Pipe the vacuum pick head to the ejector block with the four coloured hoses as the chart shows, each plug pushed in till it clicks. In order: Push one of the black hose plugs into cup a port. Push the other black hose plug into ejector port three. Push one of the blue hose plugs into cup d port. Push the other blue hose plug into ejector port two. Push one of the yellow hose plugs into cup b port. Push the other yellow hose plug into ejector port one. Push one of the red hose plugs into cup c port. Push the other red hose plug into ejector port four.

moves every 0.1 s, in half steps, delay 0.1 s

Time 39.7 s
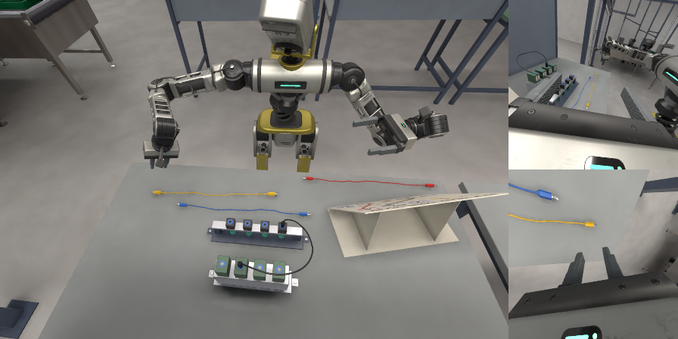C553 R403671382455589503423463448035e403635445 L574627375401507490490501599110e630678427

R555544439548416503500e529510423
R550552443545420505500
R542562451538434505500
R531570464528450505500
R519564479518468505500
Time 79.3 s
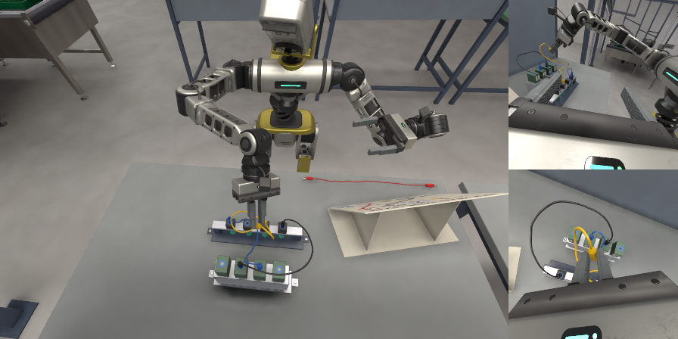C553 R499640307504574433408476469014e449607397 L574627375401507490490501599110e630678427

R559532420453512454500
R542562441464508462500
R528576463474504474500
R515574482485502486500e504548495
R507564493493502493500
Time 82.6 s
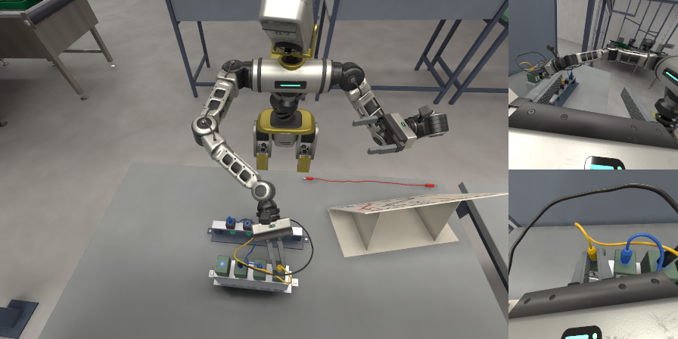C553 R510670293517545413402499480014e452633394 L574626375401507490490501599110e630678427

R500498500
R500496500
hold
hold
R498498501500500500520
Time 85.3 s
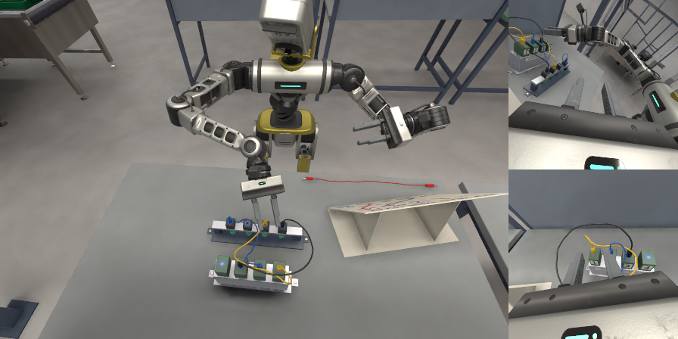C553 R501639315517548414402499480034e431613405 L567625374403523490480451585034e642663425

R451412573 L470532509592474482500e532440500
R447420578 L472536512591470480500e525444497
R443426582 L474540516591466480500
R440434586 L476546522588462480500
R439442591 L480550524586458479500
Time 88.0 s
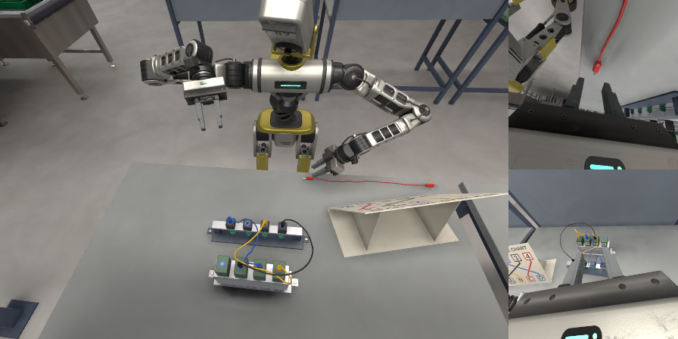C553 R466605366517548414402499480034e403610449 L552697395438579506490500400034e649653428

L494526499
L492536499
L492540499
L492536499
L494528499
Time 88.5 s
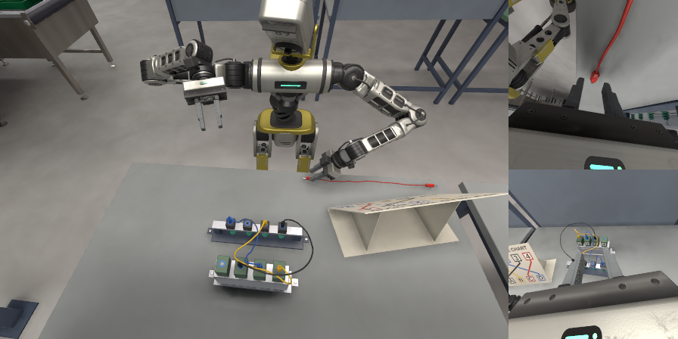C553 R466605366517548414402499480034e403610449 L550706395438579506490500400034e646658428

L497516500
L499508498
L499504498
L500502500
hold
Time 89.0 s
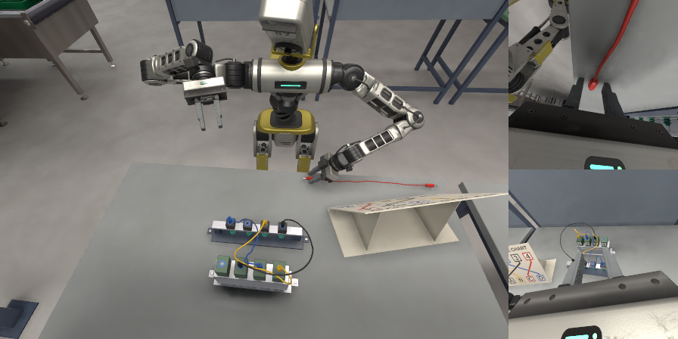C553 R466605366517548414402499480034e403610449 L550708395438579506490500400034e646659428

L500500500500500500466
hold
hold
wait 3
L498484501
L497466502
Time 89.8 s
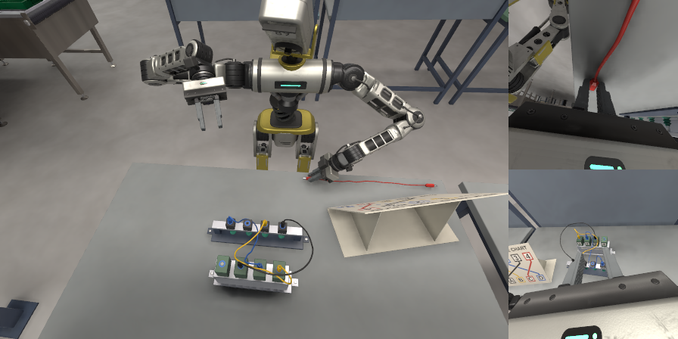C553 R466605366517548414402499480034e403610449 L550708395438579506490500400015e646659428

L490444502
L478428500
L457414501493506500500
L438406502483512500500
L421412499470518499500
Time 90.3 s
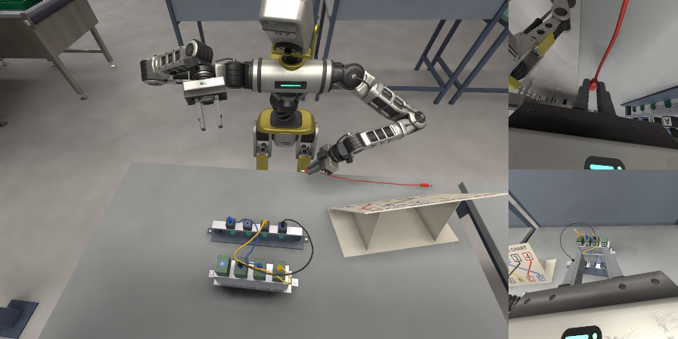C553 R467605366517548414402499480034e403610449 L543690395439579505487496401015e641659418

L411422494462522498500
L404434489455526495500
L403442483451530493500
L400448475449532490500
L401452470445534487500e386454424
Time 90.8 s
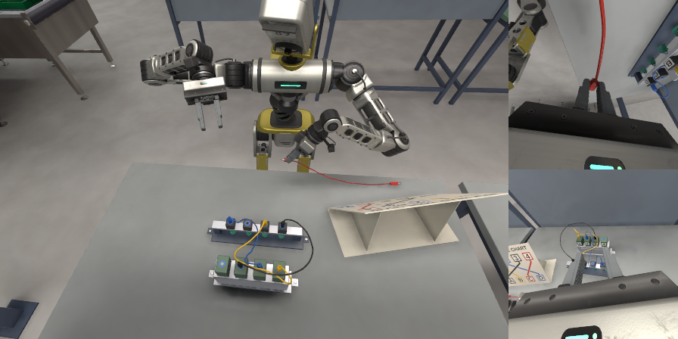C553 R466605366517548414402499480034e403610449 L519671392442580488464461415015e611659393

L405460462442536484500e394440440
L411464453442538480500
L418470443438540475500
L426474432438540470500
L436480423440540466500
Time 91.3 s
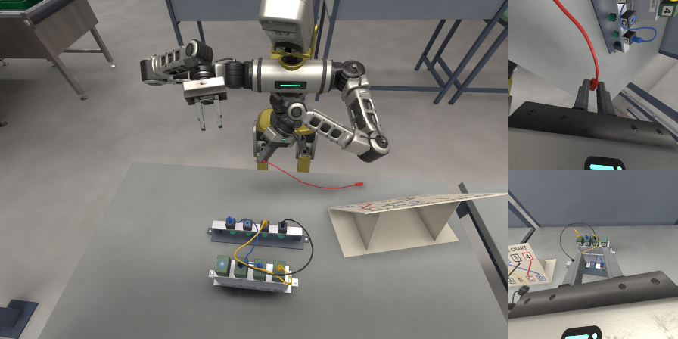C553 R466605366517548414402499480034e403610449 L494661380449578464431437463015e586642381

L448484415439540462500
L461492405441540458500
L473498399443536454500
L487510394448534453500
L499520394452532453500e487464502
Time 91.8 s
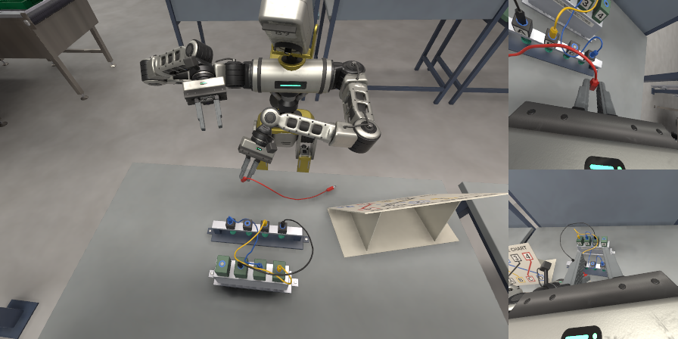C553 R466605366517548414402499480034e403610449 L482658356461569439408466521015e575627380

L510532403461526459500
L516540418470518467500
L516548442483510483500
L514548464495504493500
L509540481
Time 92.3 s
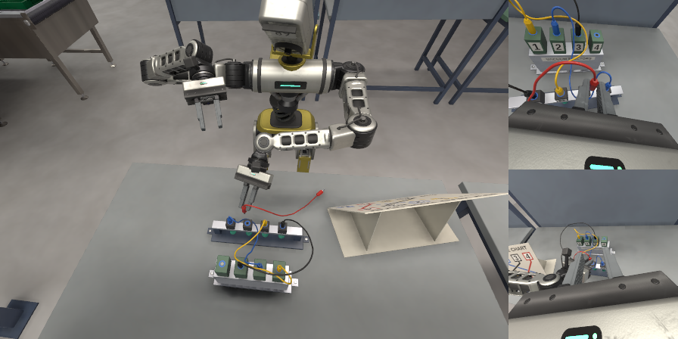C553 R466605366517548414402499480034e403610449 L484668335468561428409501541015e574627380

L504530492
L502520499
L502510499
L502506499
hold
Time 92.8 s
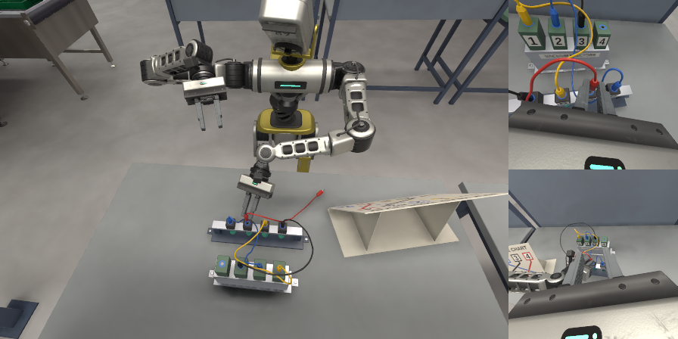C553 R466605366517548414402499480034e403610449 L485673333468561428409501542015e574630380

hold
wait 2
L500508500
L499516498499500498500
L499518498
L500514500
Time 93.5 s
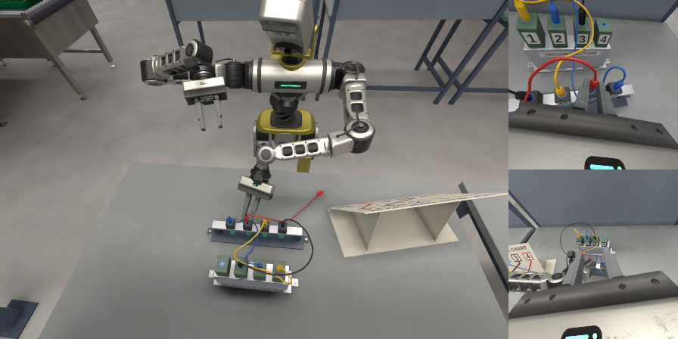C553 R466605366517548414402499480034e403610449 L485676333468561428409502541015e574632380

L500516500
L500522500
L500530500
L500538500
L500536500
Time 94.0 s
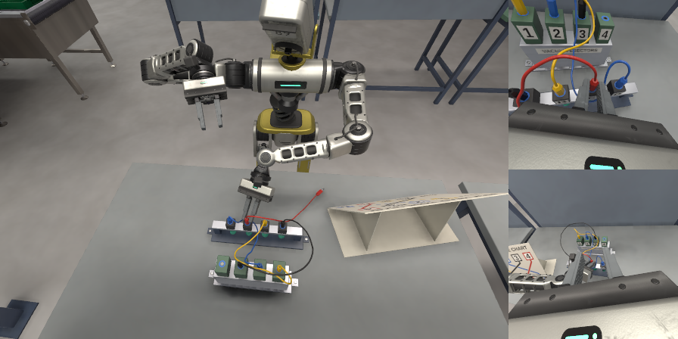C553 R467605367517548414402499480034e403610449 L485679333468560427409502541015e573634381

L500542500
L500536500
L500538500
L500538500508500497500
hold
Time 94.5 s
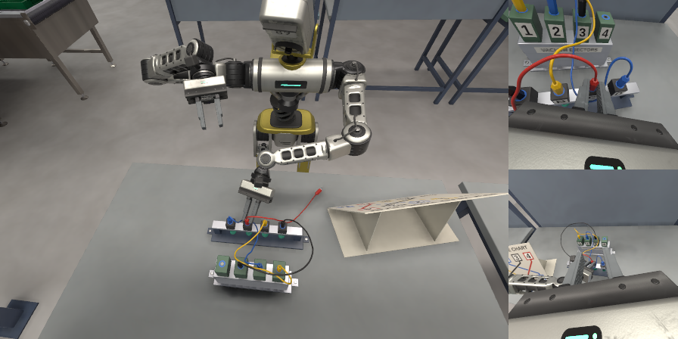C553 R467604367517548414402498480034e403610449 L485681333467558425409502541015e573636381

hold
L500524500
L500510500
L500502500
L500498500e494486499
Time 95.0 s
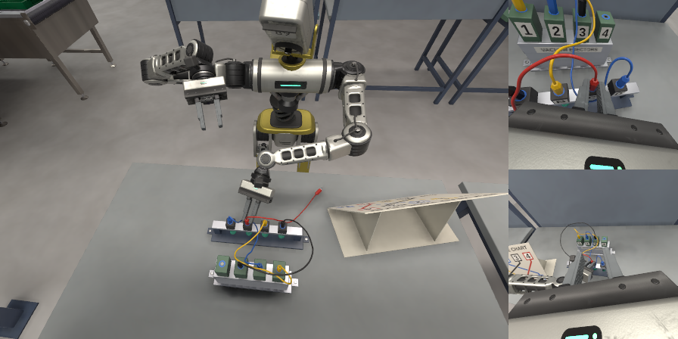C553 R466605366517548414402499480034e403610449 L485681333468559426409502541015e574635381

L500496500
hold
hold
hold
L500498500500500500520
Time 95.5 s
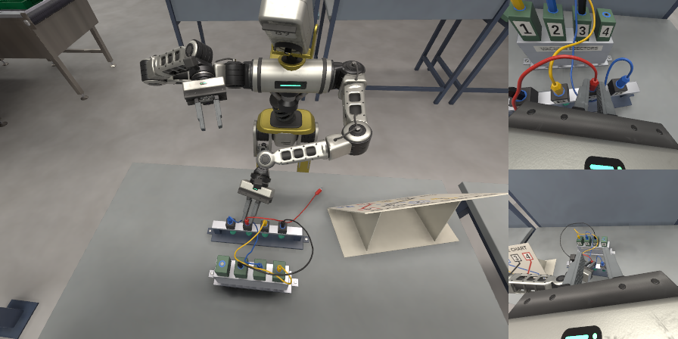C553 R466605366517548414402499480034e403610449 L485681333468561428409502541015e573633381

L501500502
L503498505
L505490511
L509474520
L513460532
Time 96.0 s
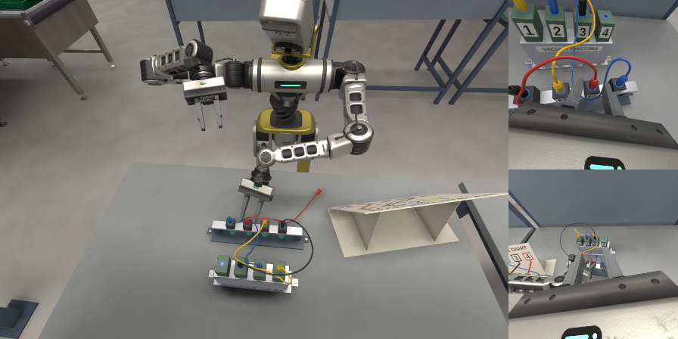C553 R466605366517548414402499480034e403610449 L486677336468561427409502541035e575632380

L516452537
L516450537
L512462528
L507476517
L504490509
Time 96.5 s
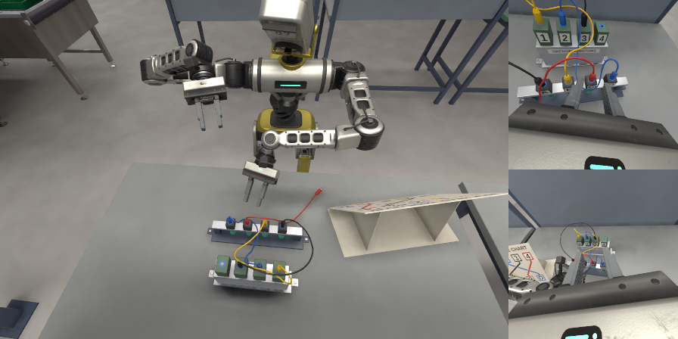C553 R466605366517548414402499480034e403610449 L490667344468561427409502542035e579626380

L502496503
hold
hold
hold
L504486502
L511470505
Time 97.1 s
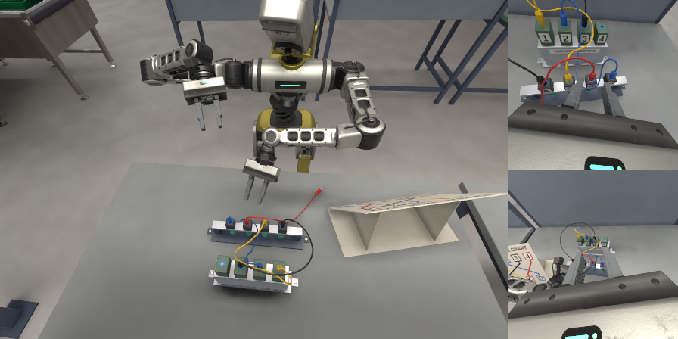C553 R466605366517548414402499480034e403610449 L490666344468561428409502541035e580625379

L522448507
L530430508e528452502
L539408510
L545396512
L549392514
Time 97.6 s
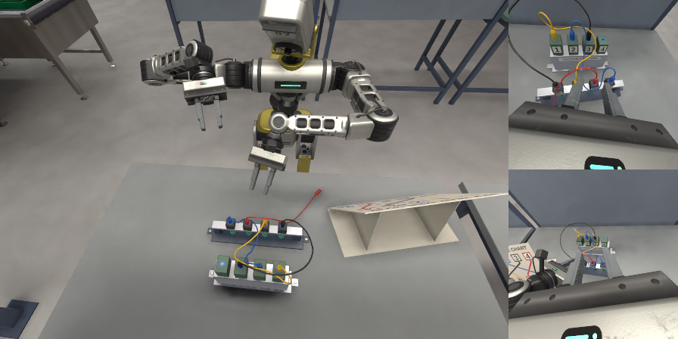C553 R466605366517548414402499480034e403610449 L498647346468561427409502541035e589614380

R503500500 L551390513
R512494499502500499500 L551392513
R527490500507500495500 L552394515
R547498501519500485500 L555394515
R565510506533502474500 L558394516
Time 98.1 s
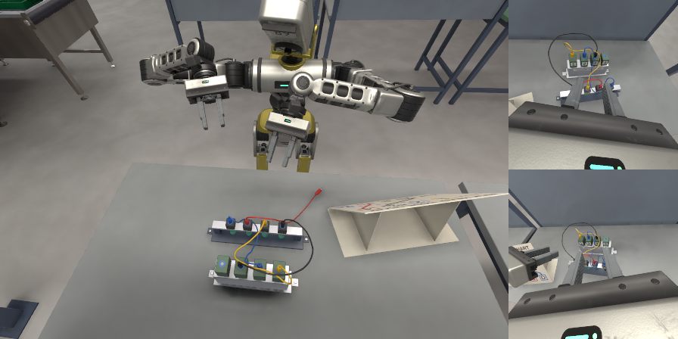C553 R470604366519551416402502480034e405607444 L512618351468561427409502542035e600601385

R583522508548504467500e536458440 L560396516e541454530
R596530508556504461500e545458435 L563398517e540456533
R602536509560508463500 L567402519
R600542510560510468500 L570408519
R598548512561512472500 L569424518
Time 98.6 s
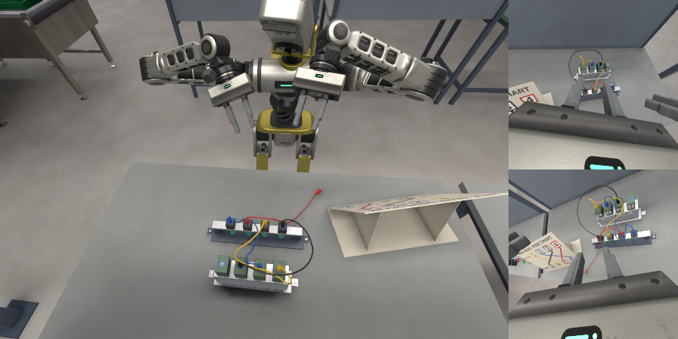C553 R494611369535576445408539495034e417597426 L528591356468561428409502542035e611590394

R597552513563514475500 L561442518
R596558511561514479500 L549466514
R593562511562514484500 L536484509
R588568511561514489500 L519494503
R587572512559514490500e569526442
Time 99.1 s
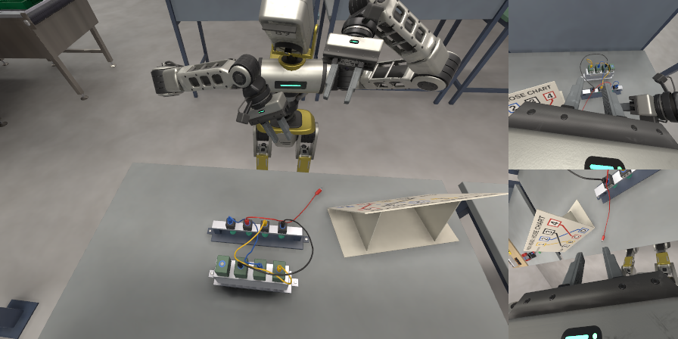C553 R520626372547588488419548534034e434599407 L542580359468561428409501541035e618589398

R583578510557514494500e567534449
R577582509555514498500
R573590510551512503500
R567596509547510504500
R557602509542510505500
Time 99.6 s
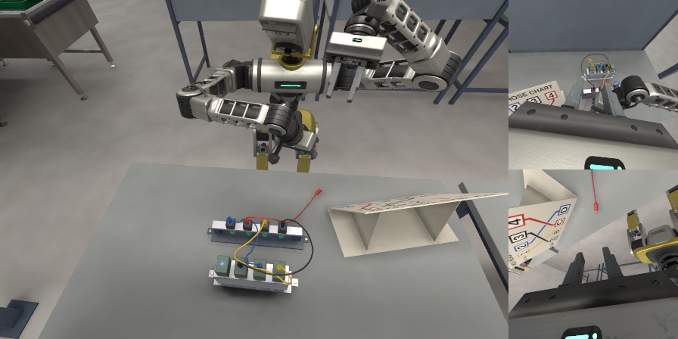C553 R541648375549583527426523563034e454611394 L542580359468561427409502541035e618589398

R550606509538508505500
R543612506529506507500
R536614502521504505500
R524606500511502502500
R516594501
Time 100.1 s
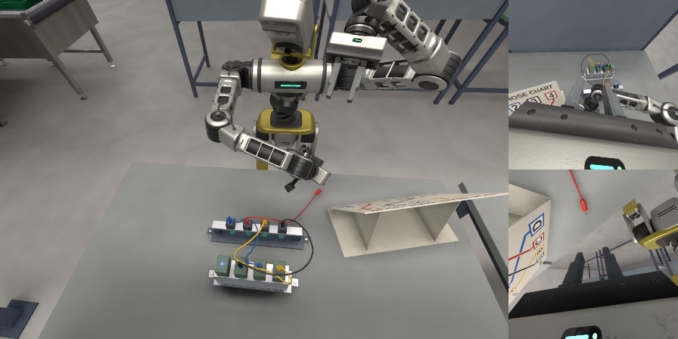C553 R553678376547575547429500571034e469630391 L542580359468561427409502541035e618589398

R508578501
R504560499498502501500
R502542499
R502530499
R500518500
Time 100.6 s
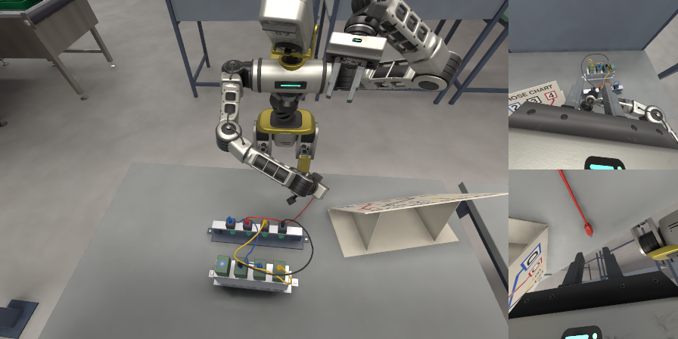C553 R555695376547575547430500571034e472638391 L542580359468561427409502541035e618589398

R500510500
R499504498
hold
R500500500
hold
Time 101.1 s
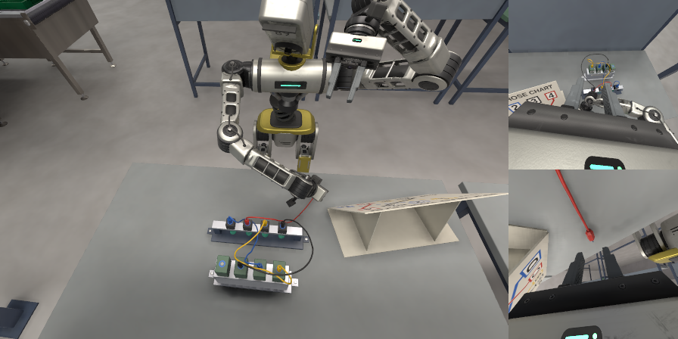C553 R555697376547575547430500571034e472639392 L542580359468561427409502541035e618589398

hold
R501512502
R503524505
R507536507
R507542507
R506538505
R505528504
